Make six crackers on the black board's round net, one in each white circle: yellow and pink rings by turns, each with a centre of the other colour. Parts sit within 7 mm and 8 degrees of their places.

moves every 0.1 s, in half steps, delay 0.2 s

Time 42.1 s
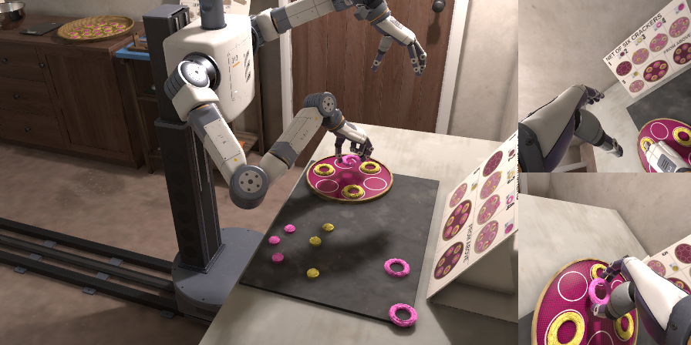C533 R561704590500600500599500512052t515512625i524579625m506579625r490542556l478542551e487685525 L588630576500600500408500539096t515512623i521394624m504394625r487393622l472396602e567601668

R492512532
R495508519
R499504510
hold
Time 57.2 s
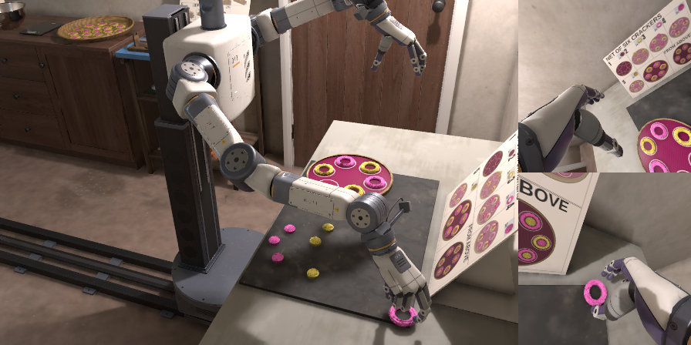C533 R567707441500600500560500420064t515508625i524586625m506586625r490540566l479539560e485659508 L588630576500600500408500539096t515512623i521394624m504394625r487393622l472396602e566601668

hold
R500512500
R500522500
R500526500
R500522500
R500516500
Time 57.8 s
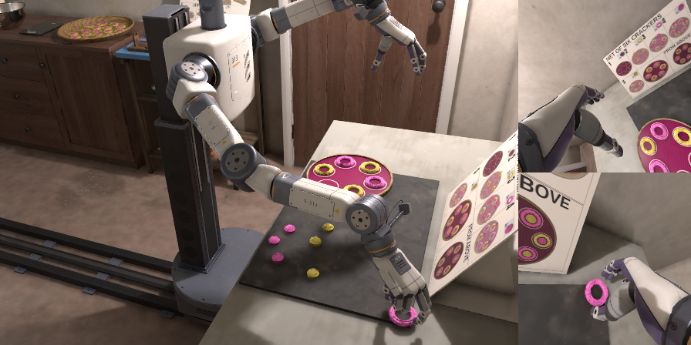C533 R567711441500600500560500420064t515507625i524586625m506587625r490540566l479539560e485660509 L588630576500600500408500539096t515512623i521394624m504394625r487393622l472396602e567601668

R500512500t500505500i500494500m500494500
R500504500500498500500t500502500i500499500m500499500
R500502500500496500500t500507500i500497500m500497500r500500498l500500499
Rt500504500i500495500m500495500r500500499l500499500
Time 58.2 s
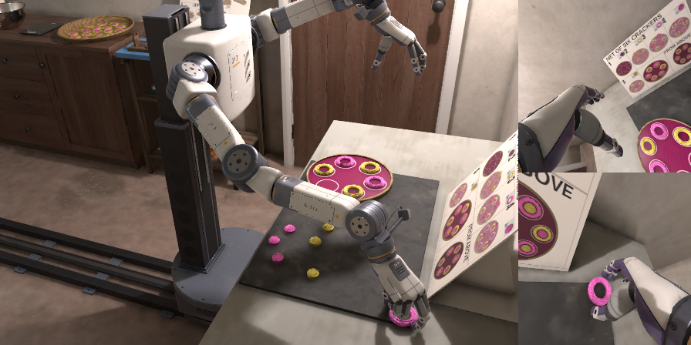C533 R567713441500600500561500421059t515509625i523583625m506583625r490540566l479539560e486660509 L588630576500600500408500539096t515512623i521394624m504394625r487393622l472396602e567601668

Rt500504500i500495500m500495500r500500501
R502500499t500499500i501500500m500495500r500500501
Rt500504500i500499500m500499500
Rt500509499i500497499m500498499r500500498l501501498
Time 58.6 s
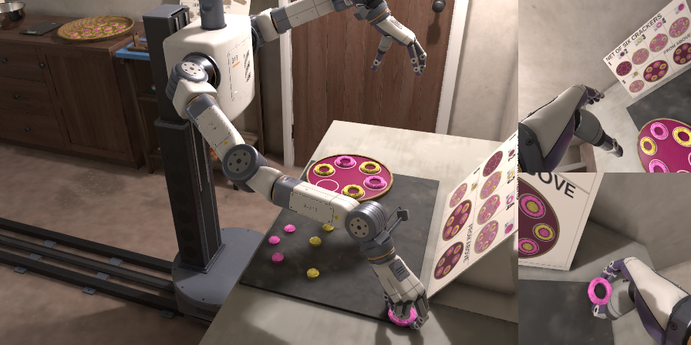C533 R567713441500600500562500421054t515511625i524581626m506581626r490540566l478539560e486660509 L588630576500600500408500539096t515512623i521394624m504394625r487393622l472396602e567601668

Rt501514499i499495500m500496499r500500497
Rt501512499r500500497l501501497
R500496500t501512499i499493500m500493499r500500497
R500490500r500500497l500500498
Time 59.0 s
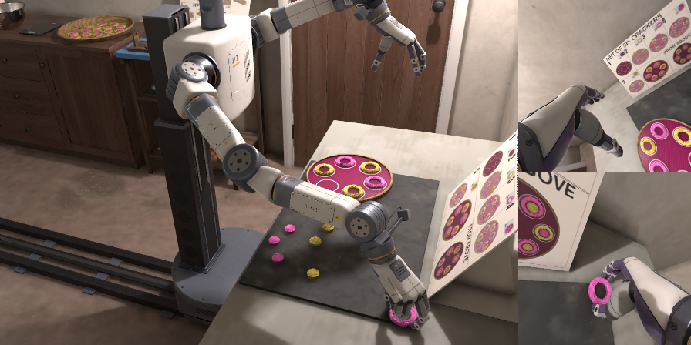C533 R567713441500600500562500421053t515513624i524581626m506581625r490540564l479540557e486660510 L588630576500600500408500539096t515512623i521394624m504394625r487393622l472396602e567601668

R497478504499498498500r500500497l500500498
R497468511499496498500
R494466526500492500500r500500497l500501498
R491466551500490500500
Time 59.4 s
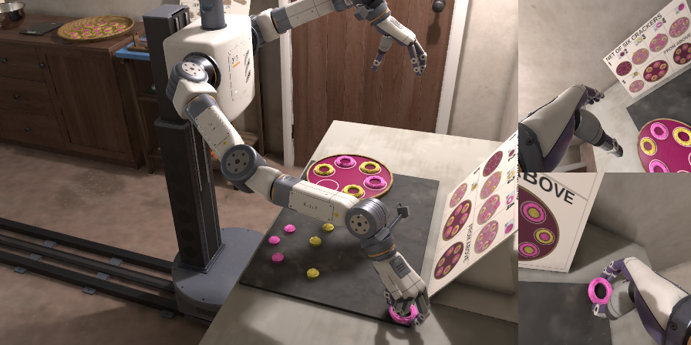C533 R567708442500600499563499422052t515513625i524580626m506581625r490540560l479540555e483661508 L588630576500600500408500539096t515512623i521394624m504394625r487393622l472396602e567601668

R484472578500488500500r500501497l500501498
R477476599503488501500e421518477
R474480610503488501500
R475484615503488501500r499501499l500501498
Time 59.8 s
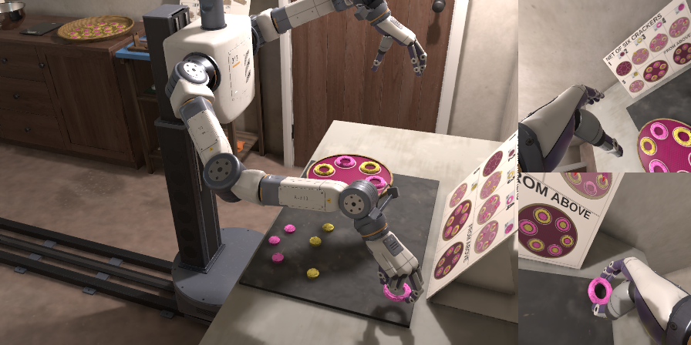C533 R564703455500600499568499427052t515513625i524580626m506581625r490541557l478541552e470664504 L588630576500600500408500539096t515512623i521394624m504394625r487393622l472396602e567601668

R477490616503488501500
R477492616503488501500
R477496616503488501500t500512499r500502499
R476496617501488502500
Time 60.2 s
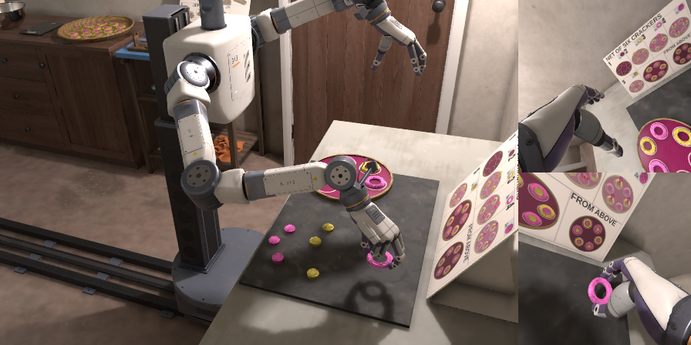C533 R559701478500600499574499433052t515513625i524580626m506581625r490542556l478542551e459667502 L588630576500600500408500539096t515512623i521394624m504394625r487393622l472396602e566601668

R476498617501488502500
R476498614501488502500
R477502616503488501500e489506501
R477502616503488501500
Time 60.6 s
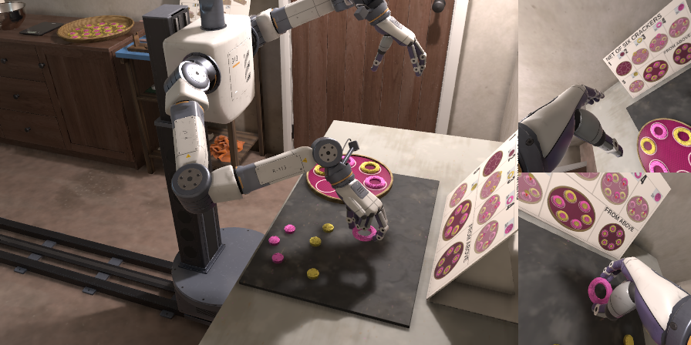C533 R554700504500600499580499440052t515513625i524580626m506581625r490543556l478542550e454669502 L588630576500600500408500539096t515512623i521394624m504394625r487393622l472396602e566601668

R476502614502488499500
R477504616500486500500
R477506616501488502500
R477508616501488502500
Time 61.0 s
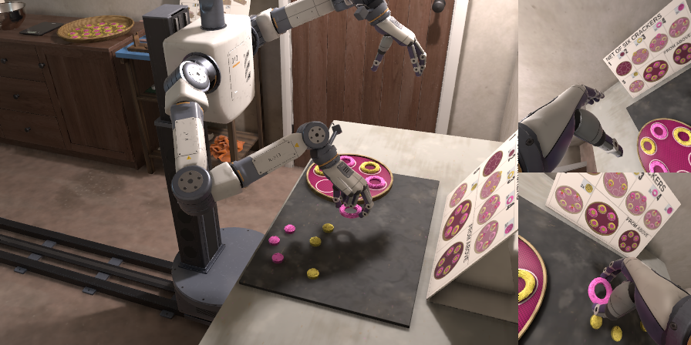C533 R550700524501600499584499446052t515513625i524580626m506581625r490543556l478542550e454671504 L588630576500600500408500539096t515512623i521394624m504394625r487393622l472396602e566601668

R476510614501488502500
R476512614501488502500
R479512606501488502500
R481514593500488500500e533528527
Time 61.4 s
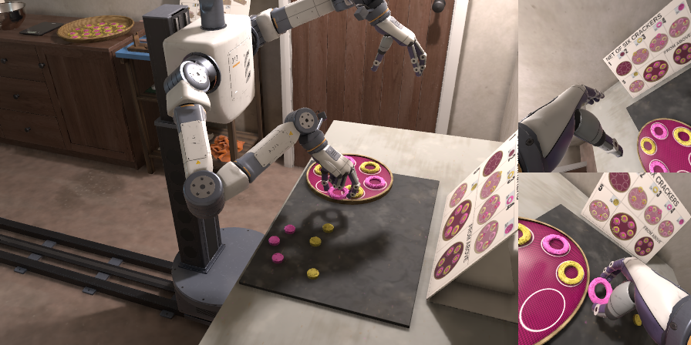C533 R545702547500600499588500453052t515513625i524580626m506581625r490543556l478542550e461678508 L588630576500600500408500539096t515512623i521394624m504394625r487393622l472396602e566601668

R484514575500488500500
R488512552502492499500
R493510533503494501500
R497508520
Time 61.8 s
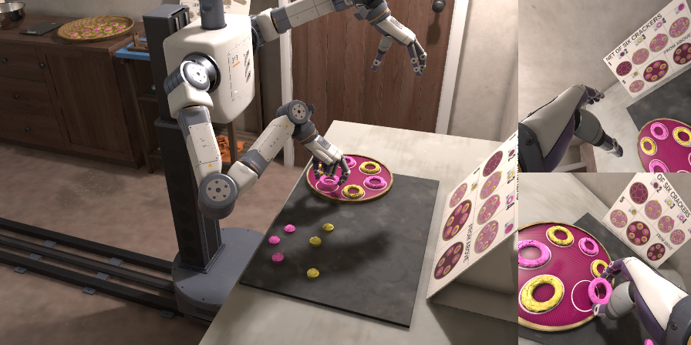C533 R542705563501600499591499459052t515513625i524580626m506581625r490543556l478542550e466683513 L588630576500600500408500539096t515512623i521394624m504394625r487393622l472396602e566601668

R499504510
hold
hold
hold
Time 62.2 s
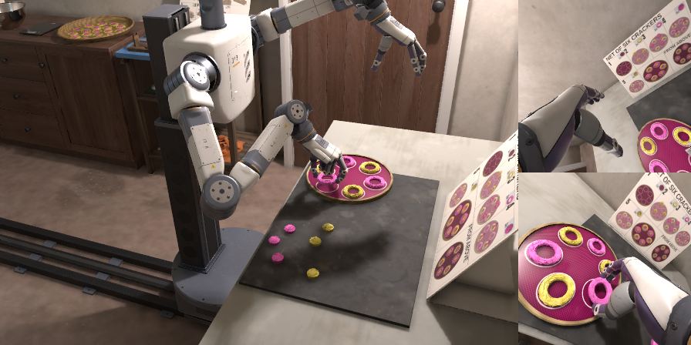C533 R541706566500600500592500461052t515513625i524580626m506581625r490543556l478542550e467684515 L588630576500600500408500539096t515512623i521394624m504394625r487393622l472396602e567601668

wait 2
R500510500
R500520500
R500524500
R500520500
R500514500
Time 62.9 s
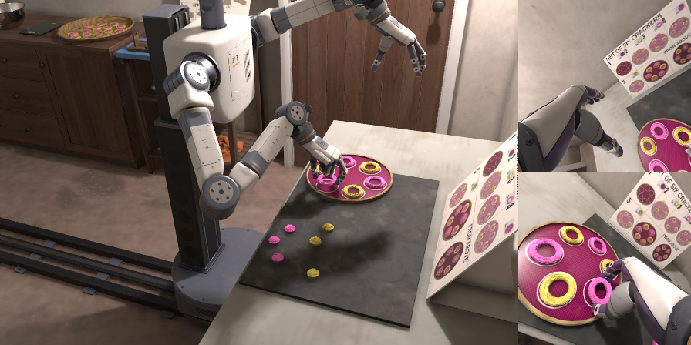C533 R541708566500600500592500461052t515513625i524580626m506581625r490543556l478542550e466685515 L588630576500600500408500539096t515512623i521394624m504394625r487393622l472396602e567601668

R500508500t501509499i500495499m500495499
Rt500503500i500498500m500498500
Rt500499500i500501500m500501500
Rt500497500i500504500m500503500
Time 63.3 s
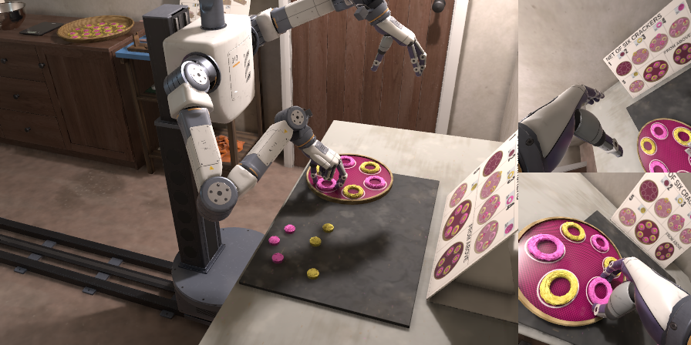C533 R541711566500600500592500461053t515512625i524580625m506581625r490543556l478542550e465686515 L588630576500600500408500539096t515512623i521394624m504394625r487393622l472396602e567601668

Rt500495500i500505500m500505500
Rt500495500i500506500m500506500r500498504l500498504
Rt500497500i500503500m500503500l500499503
Rr500498507l501498505
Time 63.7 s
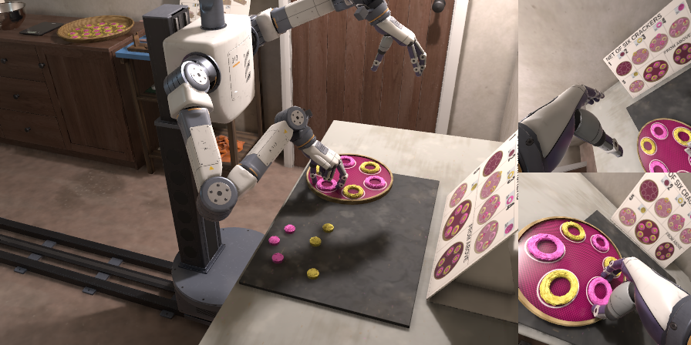C533 R541711566500600500592500461063t515507625i524586626m506586626r490543557l478541551e465686515 L588630576500600500408500539096t515512623i521394624m504394625r487393622l472396602e567601668

R500494500r500499504l501499503
R500488500r500500504
R500478500t500488500i500513500m500512500r500500502l500500502
R500472500t501481499i499517500m500519500r500500502
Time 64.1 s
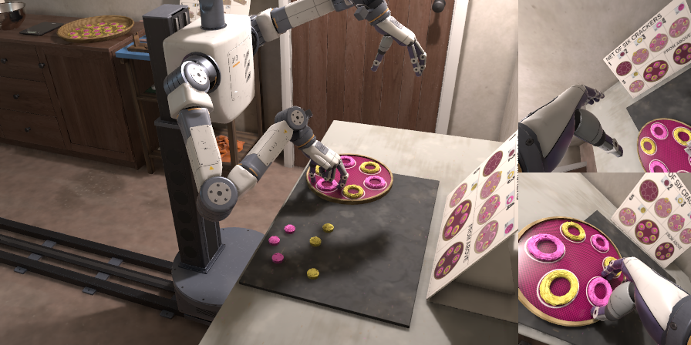C533 R541710566500600500592500461065t515506625i524587626m506587626r490541563l479539556e465686515 L588630576500600500408500539096t515512623i521394624m504394625r487393622l472396602e567601668

R500470500r500500502l500500502
R500472500i500507498m500508499
R500478500l501500502
Rr500499501
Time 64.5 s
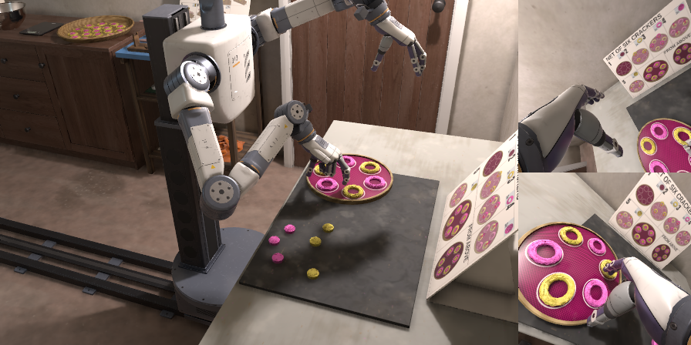C533 R541704566500600500592500461096t516488623i523604625m506605626r490541565l478539558e468684515 L588630576500600500408500539096t515512623i521394624m504394625r487393622l472396602e567601668

R500498500498498501500i500501500
hold
R500500500500500500500
hold
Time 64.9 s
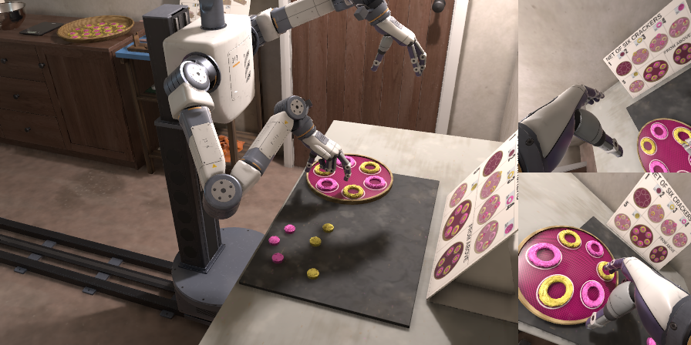C533 R541703565500600500592500461096t516488623i524606624m506606625r490540566l479539560e469684515 L588630576500600500408500539096t515512623i521394624m504394625r487393622l472396602e567601668

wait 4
Ri499500500m500498500
Ri497500500m499481498
Ri494500500m498453483
Ri493499500m499445460
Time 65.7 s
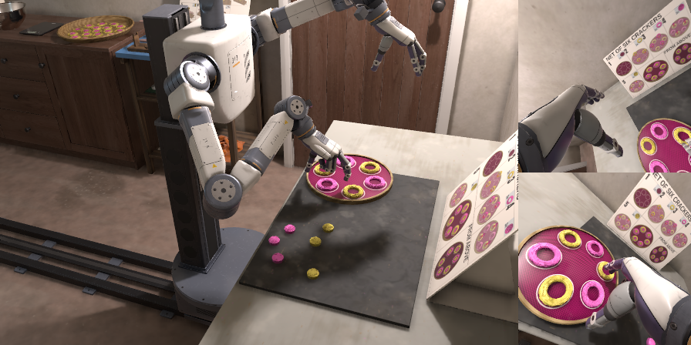C533 R541703565500600500592500461096t516488623i523606624m506604625r490540566l479539560e468684515 L588630576500600500408500539096t515512623i521394624m504394625r487393622l472396602e567601668

Ri495499500m501462455
Rm501486469
hold
Rm500499496
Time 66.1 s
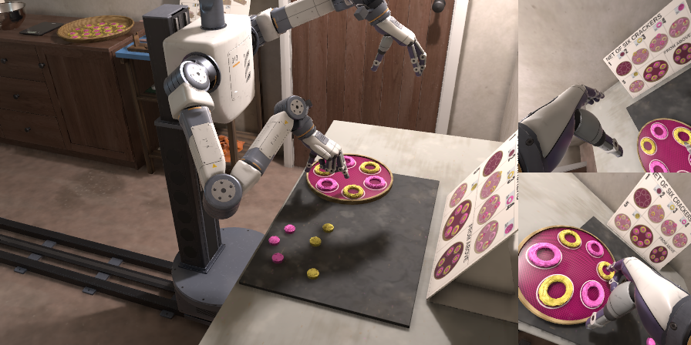C533 R541703565500600500592500461072t516488623i516605624m506545582r490540566l479539560e468684515 L588630576500600500408500539096t515512623i521394624m504394625r487393622l472396602e567601668

Rt500504501i500498501
R499500498500496500500t499516501i499489502
R497500495500492500500t499516499i499489501
R492498490500486500500t500513495i500487497
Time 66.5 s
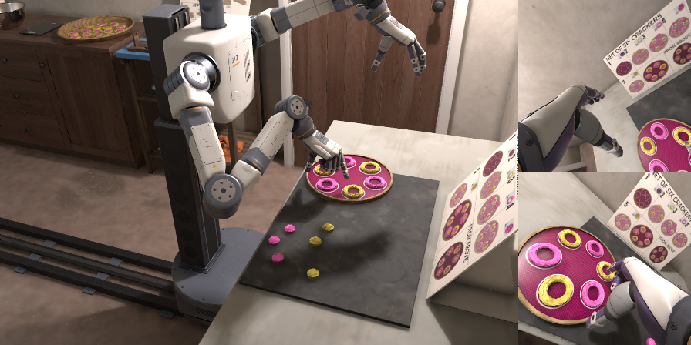C533 R541703565500600500592500462063t515494624i515601625m506543574r490540566l479539560e468684514 L588630576500600500408500539096t515512623i521394624m504394625r487393622l472396602e567601668

R490498485500480500500t500510489i500489491
R486498478500472500500t501511485i501486483e452464463
R481498470500464500500t501511488i501489486e436454455
R476498461500460500500t500506493i500497493e423446456
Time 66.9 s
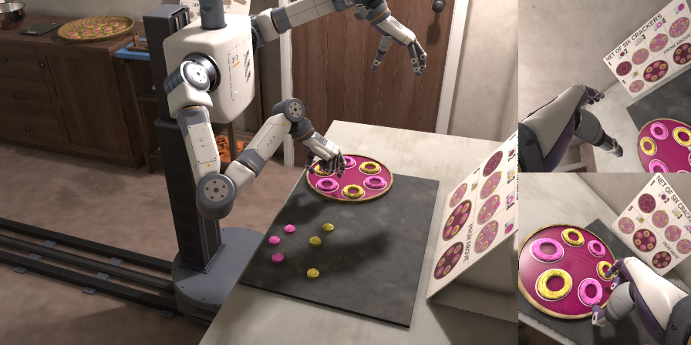C533 R539703563500600500597500475035t516512614i515582616m506543574r490540566l479539560e462680510 L588630576500600500408500539096t515512623i521394624m504394625r487393622l472396602e567601668

R470498455500458500500i500498498
R471500452500458500500t500501499
R468502451502458499500
R469504453502460499500i500499500
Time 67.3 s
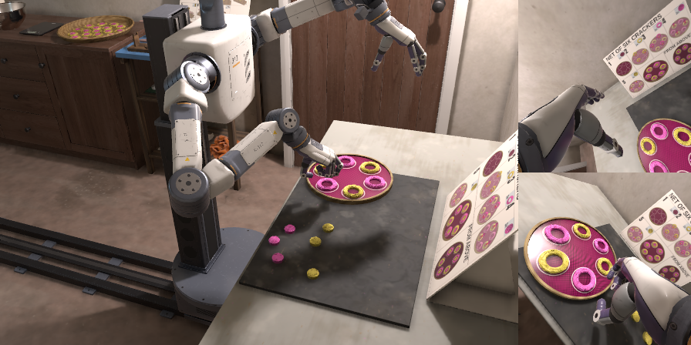C533 R533702553500600499600500506026t516518606i516576608m506543574r490540566l479539560e446668502 L588630576500600500408500539096t515512623i521394624m504394625r487393622l472396602e567601668

R471502452500460500500
R471504452501458502500
R471504452501458502500
R470506450500458500500
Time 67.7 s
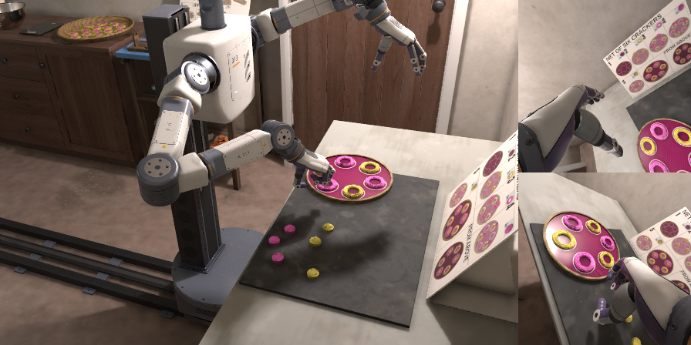C533 R528703545500600499595500531025t516519606i516575608m506543574r490540566l479539560e433655498 L588630576500600500408500539096t515512623i521394624m504394625r487393622l472396602e567601668

R468508451502458499500
R469508453502458499500
R469510453500458500500
R472512454500458500500
